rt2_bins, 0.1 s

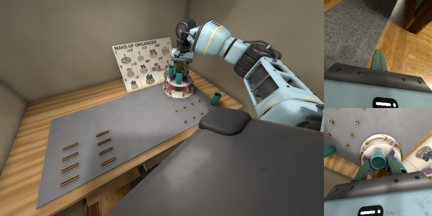R 549 -515 973, 0 0 -100, 81 59 0, 52. L -161 267 388, -82 0 -57, 0 100 0, 0. Base. Head -41 47. Camera 178 -52 1299, 51 -44 -74, -66 -75 0

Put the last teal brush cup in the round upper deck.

0 125 127 144 128 128 118 135 128 128 128 128 128 128 254 128 128 128 128 128
